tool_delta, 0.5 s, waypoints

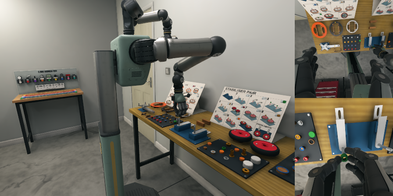R 207 375 1030, 4 100 -6, 50 -7 -86, 13, tips 0 -15 144, 23 11 145, 0 16 147, -23 10 145. L 165 -34 1354, 0 100 0, 36 0 -93, 126, tips 0 76 145, 23 -74 147, 0 -74 147, -23 -74 147. Base. Camera 495, -1 24 97, 100 3 0

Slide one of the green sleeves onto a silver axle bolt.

R500498531498500500487t500505498i500499500m500492497r500500500 L500500500500500500500 B500500500
